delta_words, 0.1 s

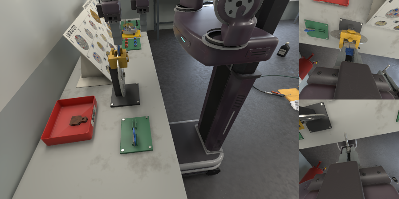R -37 242 743, 0 100 0, -10 0 100, 12. L -122 218 558, 0 100 0, -10 0 99, 23. Base. Camera 1303, -3 68 73, 100 4 0

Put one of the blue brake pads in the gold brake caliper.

R right 0 close 12 L right 2 down 1 close 23 B500500500
